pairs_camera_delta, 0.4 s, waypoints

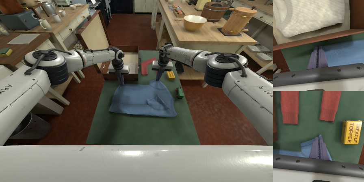R 171 -98 737, 1 50 87, 100 7 -5, 3. L -114 -57 709, -1 57 82, 100 8 -5, 4. Base. Head 0 55. Camera 562, 0 -57 -82

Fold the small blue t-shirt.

R: position x=+0 y=-11 z=-24 rotation rx=+3.6 ry=+0.4 rz=-0.3 grip=-1 | L: position x=+0 y=-4 z=-11 rotation rx=+4.0 ry=+1.0 rz=-0.6 grip=+2 | base forward=+0 left=+0 turn_left=+0.0
